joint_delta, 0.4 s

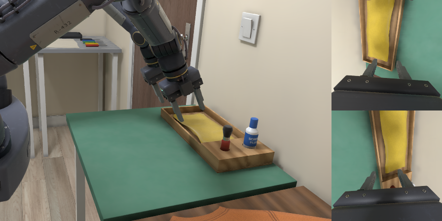R joints -9 54 17 83 -67 43 -27, 619 -44 108, 44 0 -90, 90 0 44, 63. L joints -7 48 7 88 -58 33 -37, 619 112 108, 44 0 -90, -90 0 -44, 55. Torso joints 501. Base. Camera 174 -848 455, 39 85 -36, 92 -38 8

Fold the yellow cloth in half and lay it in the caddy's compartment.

R483403521583533533513518 L485400523578532542497526 B500500500
